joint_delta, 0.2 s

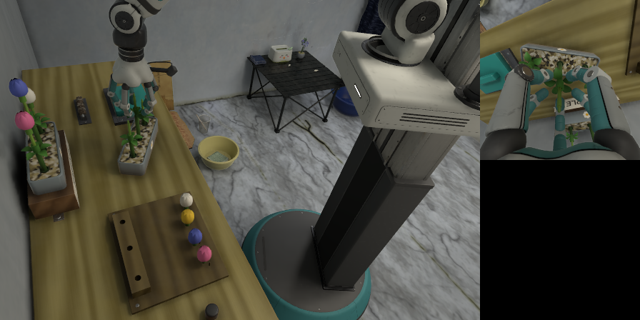R joints 0 55 79 0 43 -43, 699 1 166, 3 0 -100, 73 69 2, 45, tips 0 -32 146, 28 -9 147, 17 24 146, -18 24 147, -28 -9 146. Torso joints 860. Camera 480 760 718, -9 -72 -69, -99 1 12

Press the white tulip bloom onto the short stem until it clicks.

R500500500500500500508t500497500i504499500m503504500r498504500l495499500
